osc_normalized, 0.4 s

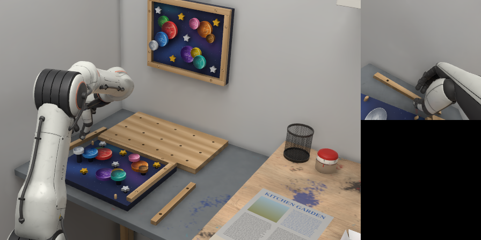R 598 394 69, 3 20 -98, 14 97 20, 23, tips 21 44 177, 33 88 178, 9 89 178, -14 57 94, -31 56 84. Base. Camera -470 -688 886, 75 47 -46, 55 -84 3

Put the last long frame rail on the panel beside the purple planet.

[-0.028, 0.094, -0.079, 0.012, -0.004, 0.088, 0.66, 0.000, 0.000, 0.000, 0.000, 0.000, 0.000, 0.000, 0.000, 0.000, 0.000, 0.000, 0.000, 0.000, 0.000, 0.000, 0.000, 0.000, 0.000]
